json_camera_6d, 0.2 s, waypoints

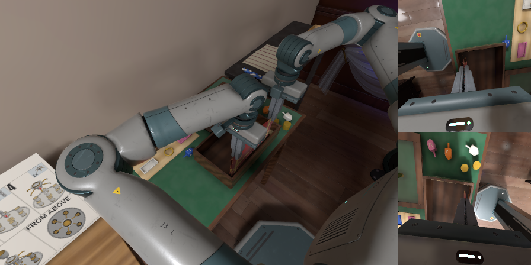R 278 -61 724, 7 62 78, 72 51 -47, 3. L 124 72 633, 7 62 78, -72 -52 47, 3. Base. Camera 702, -7 -62 -78
{"right": {"position": [0.278, -0.061, 0.724], "rotation": [0.690, -0.597, 0.410, 0.721, 0.508, -0.472], "gripper": 0.003}, "left": {"position": [0.124, 0.072, 0.633], "rotation": [-0.695, 0.592, -0.407, -0.716, -0.519, 0.467], "gripper": 0.003}, "base": [0.000, 0.000, 0.000]}

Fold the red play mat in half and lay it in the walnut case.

{"right": {"position": [0.278, -0.061, 0.724], "rotation": [0.689, -0.598, 0.409, 0.721, 0.508, -0.472], "gripper": 0.005}, "left": {"position": [0.124, 0.072, 0.633], "rotation": [-0.695, 0.593, -0.407, -0.716, -0.519, 0.467], "gripper": 0.004}, "base": [0.000, 0.000, 0.000]}
